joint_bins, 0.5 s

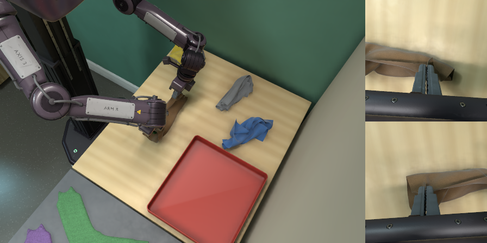R joints 48 19 -80 61 -69 -13 124, 411 -64 871, -24 21 -95, 6 98 20, 2. L joints 11 -6 6 66 -69 -86 65, 410 99 870, -21 -20 -96, -4 98 -20, 2. Torso joints 947. Base. Camera 799 -510 1957, -24 42 -88, 85 53 2

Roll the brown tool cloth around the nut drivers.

133 113 125 93 133 137 111 0 137 141 106 113 151 152 119 0 128 128 128 128
